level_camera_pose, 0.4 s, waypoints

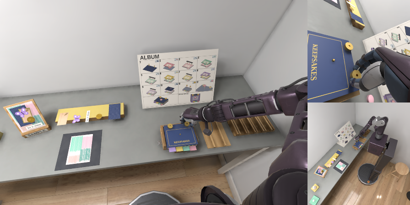R 156 640 340, 0 100 0, -82 0 57, 17, tips 13 24 104, 20 53 105, 5 55 105, -8 36 47, -18 35 43. Base. Camera 1576, 0 81 59, 100 0 0
R539660335500600500418500557017t500500500i500500500m500500500r500500500l500500500 B500500500

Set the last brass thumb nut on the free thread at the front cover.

R539661335499600500431500572002t500510498i500497499m500494498
